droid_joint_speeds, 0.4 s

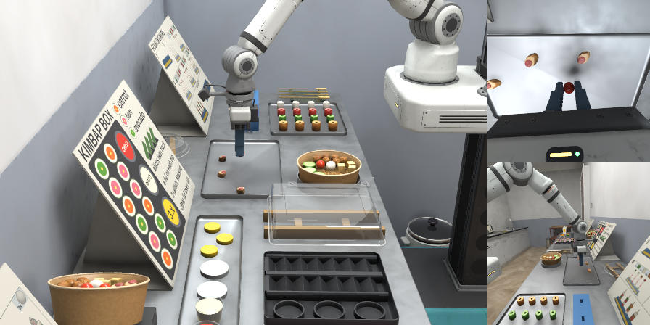R joints -29 52 86 1 41 24, 598 314 49, 1 0 -100, 7 -100 0, 19. Torso joints 539. Base. Camera 558 1808 664, 2 -92 -40, -100 -2 0

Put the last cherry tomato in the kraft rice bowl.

[-0.29, -0.34, 0.35, 0.00, -0.02, -0.55, 0.85, 0.000, 0.000, 0.000, 0.000]
